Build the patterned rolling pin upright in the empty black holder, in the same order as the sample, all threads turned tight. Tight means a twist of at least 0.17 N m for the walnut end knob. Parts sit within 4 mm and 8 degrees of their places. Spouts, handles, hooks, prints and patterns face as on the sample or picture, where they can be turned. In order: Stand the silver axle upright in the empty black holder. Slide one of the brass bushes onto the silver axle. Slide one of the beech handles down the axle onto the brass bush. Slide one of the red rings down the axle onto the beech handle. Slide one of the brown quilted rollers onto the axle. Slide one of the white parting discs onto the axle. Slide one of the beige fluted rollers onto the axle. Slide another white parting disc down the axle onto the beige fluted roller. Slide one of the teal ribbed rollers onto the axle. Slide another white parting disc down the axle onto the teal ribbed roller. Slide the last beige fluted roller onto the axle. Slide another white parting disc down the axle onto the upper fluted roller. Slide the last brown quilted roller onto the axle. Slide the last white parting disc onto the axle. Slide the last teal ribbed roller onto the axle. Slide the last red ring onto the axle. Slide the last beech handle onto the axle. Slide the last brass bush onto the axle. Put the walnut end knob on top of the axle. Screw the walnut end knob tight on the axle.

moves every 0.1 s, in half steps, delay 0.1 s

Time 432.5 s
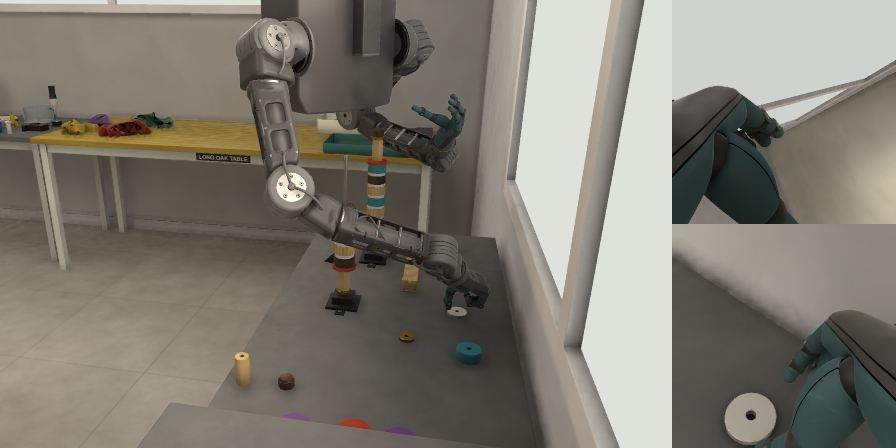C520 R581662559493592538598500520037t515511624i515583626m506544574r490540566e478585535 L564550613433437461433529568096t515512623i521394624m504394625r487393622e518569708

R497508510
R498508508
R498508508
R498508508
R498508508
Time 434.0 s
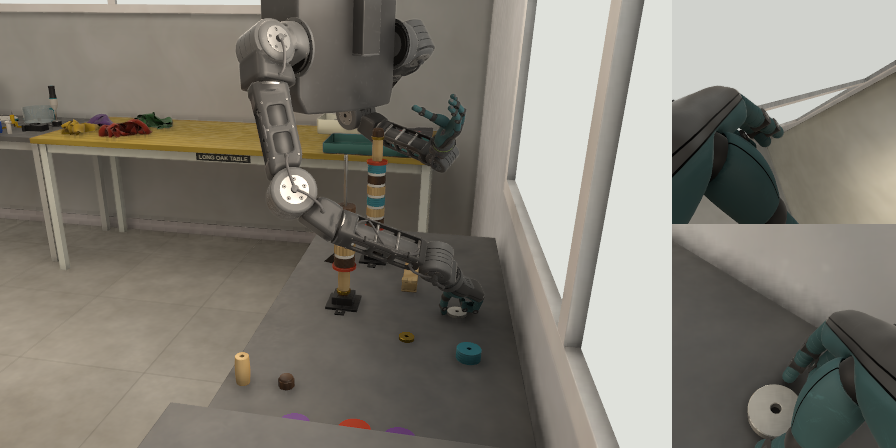C520 R579669564492592537598501520037t515511624i515583626m506544574r490540566e479586538 L564550613433437461433529568096t515512623i521394624m504394625r487393622e518569708

R500504500
R500500500
hold
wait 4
Rt500506500i500495500
hold
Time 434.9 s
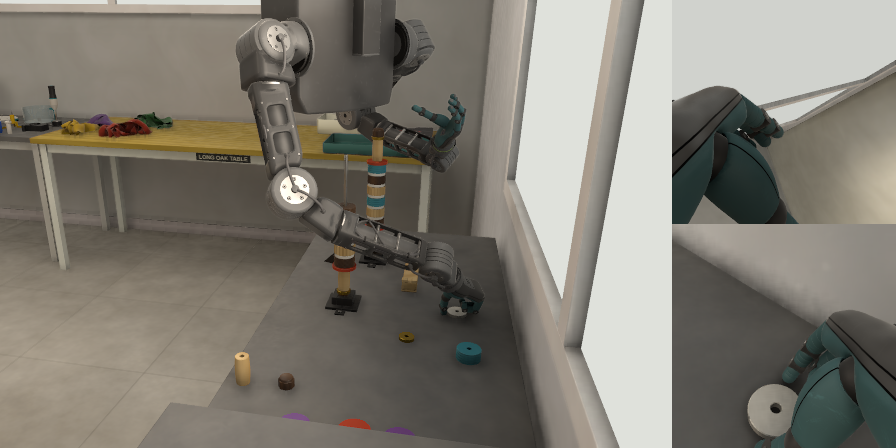C520 R580669564492592537598500520036t515511624i515582626m506544574r490540566e480586538 L564550613433437461433529568096t515512623i521394624m504394625r487393622e518569708

hold
Rt500504500i500495500
Ri500495500
R499502502t500503500i500495500
R499504502t500501500i500498500
Rt500505499i500495499m500500498r500500498
R498504501499500502500m500500497r500500497
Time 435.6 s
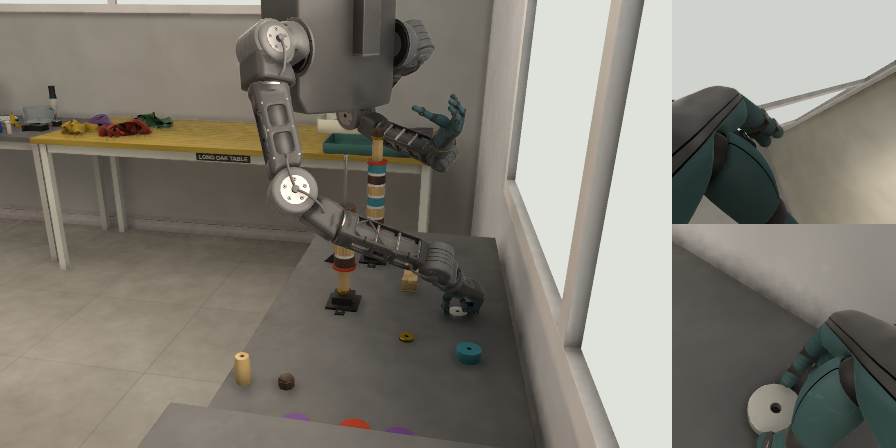C520 R580669564492592537598500520028t515517624i515576626m506544574r490540566e480586538 L564549613433437461433529568096t515512623i521394624m504394625r487393622e518569708

Rt500507499i500494499m500500497
Rt500505500m500500497r500500497
hold
Rm500500497r500500497
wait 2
Rm500500498r500501499
hold
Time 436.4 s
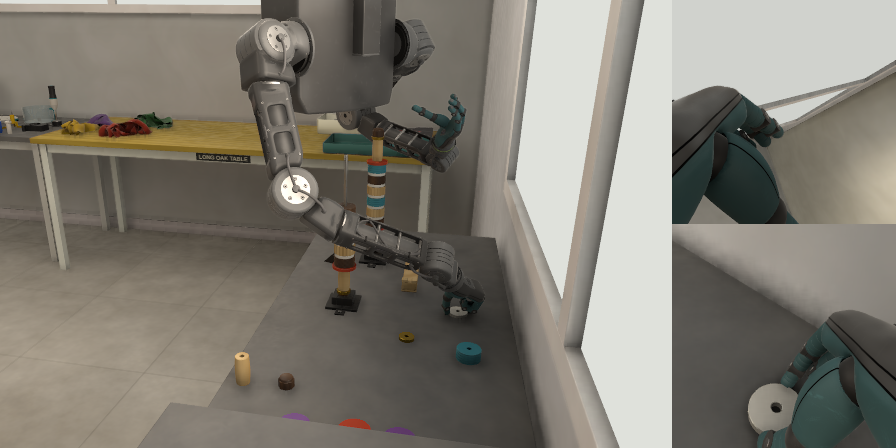C520 R580669564492592537598501520027t515518624i515576625m506544567r490541559e480586538 L564550613433437461433529568096t515512623i521394624m504394625r487393622e518569708

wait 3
R494482500
R492458500500494500500
R485428502500484500500 L498500499
R476412506500476500500
R468412510500470500500
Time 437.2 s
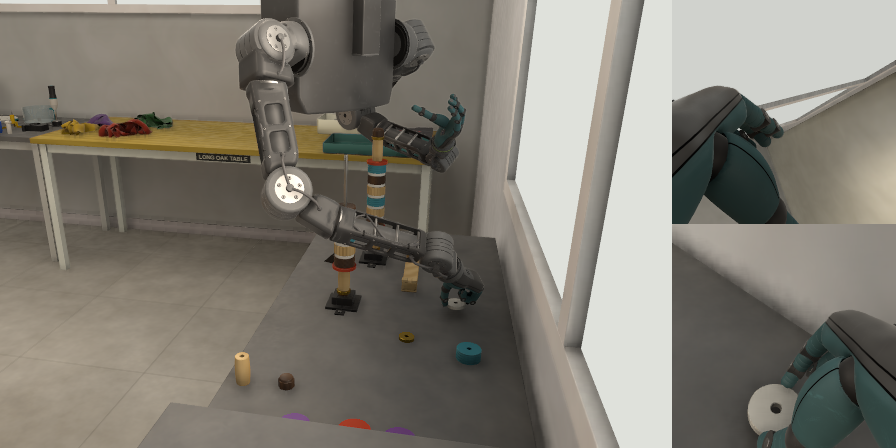C520 R577658565489593536596501527027t515517624i515575625m506544566r490541559e475584532 L564549613433437461433529568096t515512623i521394624m504394625r487393622e518569708

R464420511500466500500
R464424511502464501500
R462426511502464501500
R460426512502464501500
R457426513502464501500
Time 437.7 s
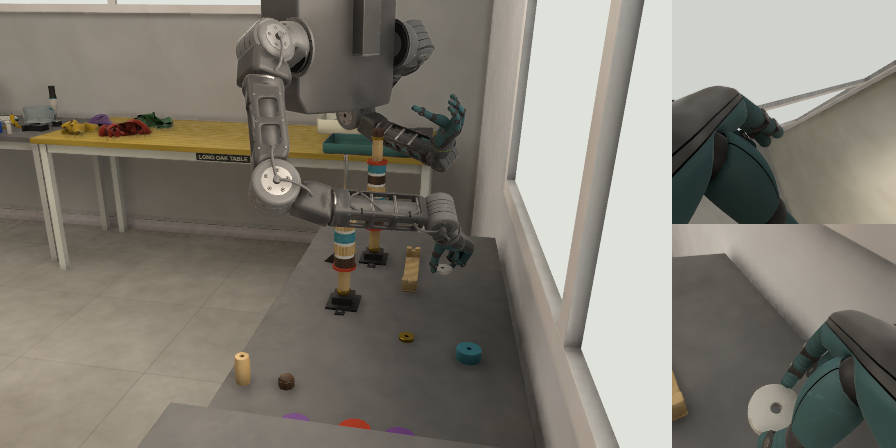C520 R567636568478593531583501556027t515517624i515575625m506544566r490541559e471578523 L564550613433437461433529568096t515512623i521394624m504394625r487393622e518569708

R455424515499464502500
R453420514499466502500
R453416514502466501500e500472469
R451414514502464501500
R448414515501464502500
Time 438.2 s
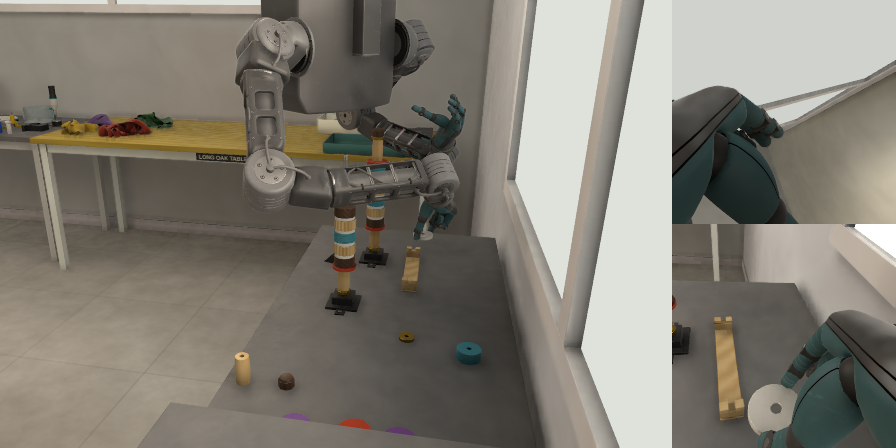C520 R554615571470593523561501579027t515517624i515575625m506544566r490541559e470571515 L564550613433437461433529568096t515512623i521394624m504394625r487393622e518570708

R450414516501466502500
R450416516499466502500
R451418514500466500500
R453422514502466501500
R453426514501464502500
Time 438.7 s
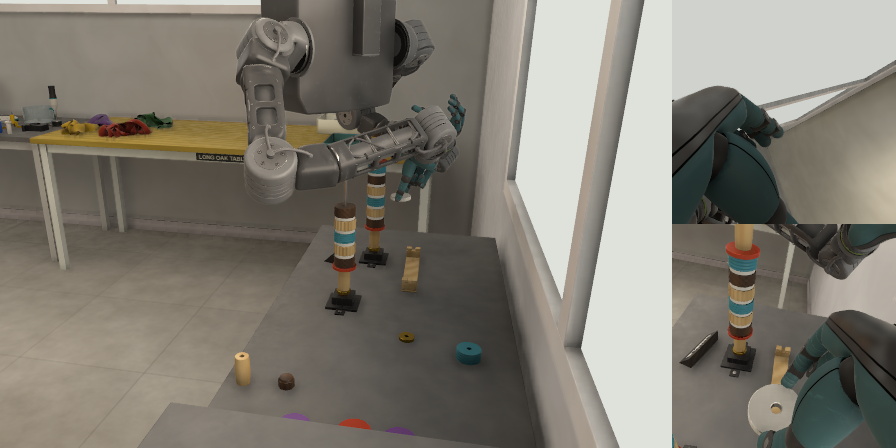C520 R540592575464593512532501595027t515517624i515575625m506544566r490541559e473565510 L564550613433437461433529568096t515512623i521394624m504394625r487393622e518570708

R451426514501464502500
R449428513499466502500
R439432513499466502500
R435440510502468501500e509468482
R445460506502478501500e497460474
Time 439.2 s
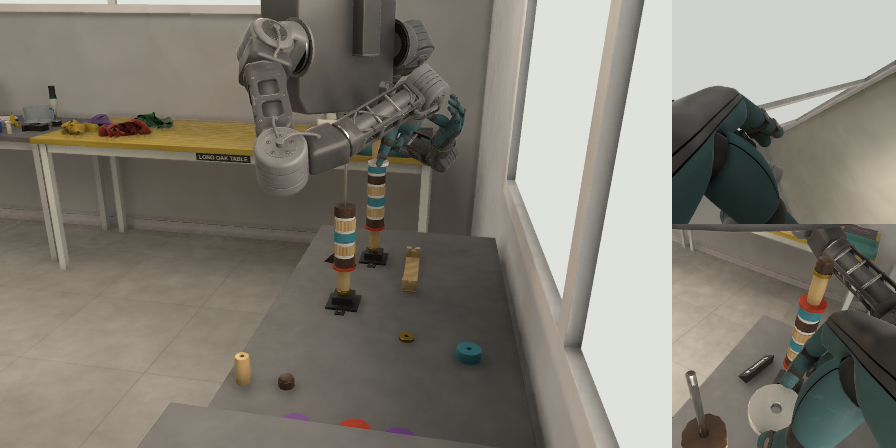C520 R525573579462592499500501600027t515517624i515575625m506544566r490541559e478559507 L564550613433437461433529568096t515512623i521394624m504394625r487393622e518569708

R458480501499490502500e487472480
R477494500
hold
R500500500t499506499i501495500
hold
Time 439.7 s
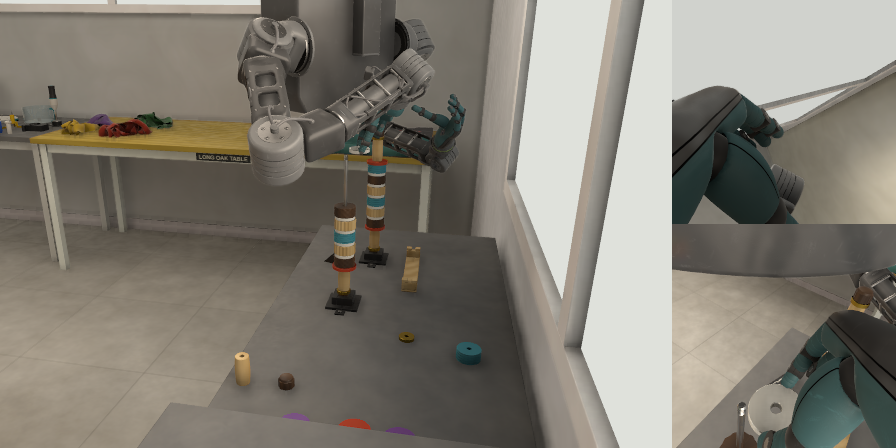C520 R517569579461592497493501600027t515517624i515575625m506544566r490541559e476556504 L564550613433437461433529568096t515512623i521394624m504394625r487393622e518569708

hold
R496500499
R492500500
R488500499
R488500499499500502500
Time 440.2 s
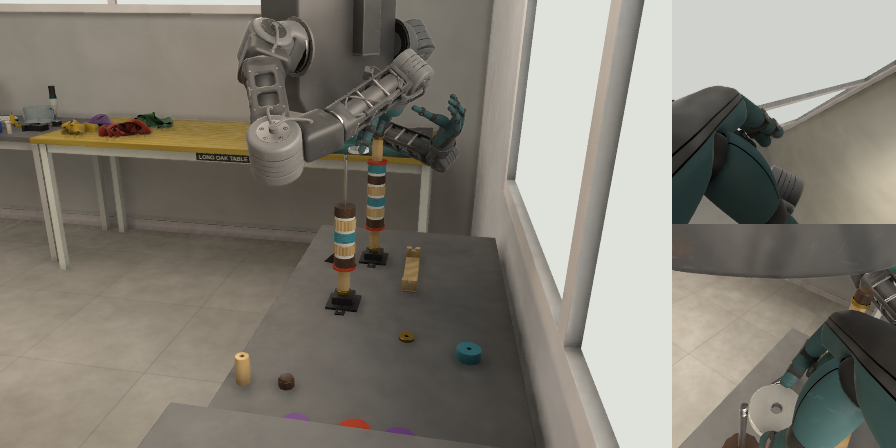C520 R516569579461592497493501600027t514518624i515576626m506544566r490541559e475556504 L564550613433437461433529568096t515512623i521394624m504394625r487393622e518569708

R490500499t502505499
R490500499
R488500499
R488500497498500499500
R490500497
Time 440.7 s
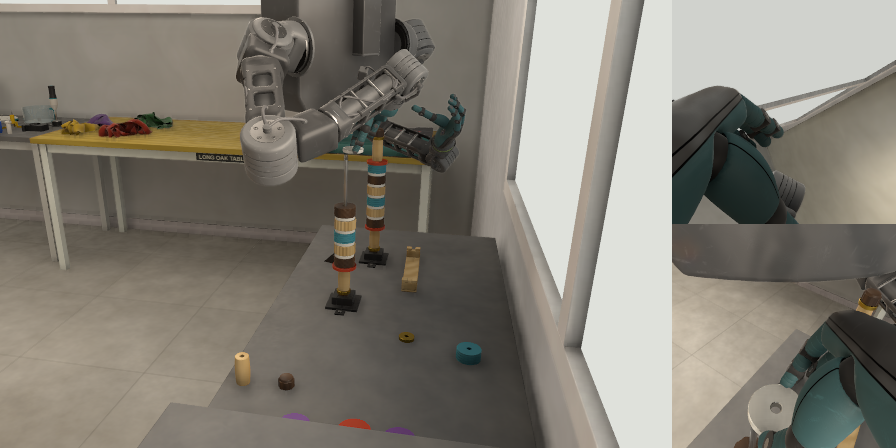C520 R513569578460592496493501600027t515518624i515576626m506544566r490541559e472555503 L564550613433437461433529568096t515512623i521394624m504394625r487393622e518569708

R490500499
R488500499499500502500
R490500499
R492502500
R494502500
